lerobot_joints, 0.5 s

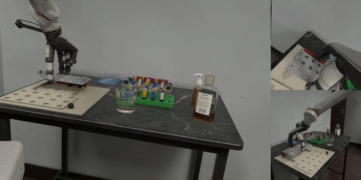R joints 9 38 84 -29 26 26, 803 -130 823, 1 0 -100, 92 -39 1, 95, tips 21 8 177, 33 124 178, 9 125 178, -14 58 83, -31 58 75. Torso joints 428. Base. Camera -288 -203 1078, 93 -24 -27, -22 -97 9
{"j1.pos": 9.1, "j2.pos": 38.3, "j3.pos": 84.3, "j4.pos": -29.4, "j5.pos": 25.8, "j6.pos": 26.0, "grip.pos": 70, "thumb_x.pos": 21.5, "thumb_y.pos": 8.2, "thumb_z.pos": 177.0, "index_x.pos": 33.5, "index_y.pos": 124.3, "index_z.pos": 178.1, "middle_x.pos": 9.1, "middle_y.pos": 124.5, "middle_z.pos": 177.6, "ring_x.pos": -14.2, "ring_y.pos": 58.3, "ring_z.pos": 82.6, "little_x.pos": -30.6, "little_y.pos": 58.2, "little_z.pos": 74.7, "t1.pos": 428.4, "forward.pos": 0.0, "left.pos": 0.0, "turn_left.pos": 0.0}

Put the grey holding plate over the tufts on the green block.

{"j1.pos": 19.8, "j2.pos": 37.8, "j3.pos": 82.7, "j4.pos": -11.8, "j5.pos": 25.8, "j6.pos": 1.6, "grip.pos": 59, "thumb_x.pos": 22.1, "thumb_y.pos": 24.1, "thumb_z.pos": 176.6, "index_x.pos": 32.7, "index_y.pos": 115.5, "index_z.pos": 178.3, "middle_x.pos": 9.1, "middle_y.pos": 118.2, "middle_z.pos": 176.8, "ring_x.pos": -14.1, "ring_y.pos": 60.8, "ring_z.pos": 79.2, "little_x.pos": -30.8, "little_y.pos": 59.6, "little_z.pos": 72.6, "t1.pos": 428.5, "forward.pos": 0.0, "left.pos": 0.0, "turn_left.pos": 0.0}
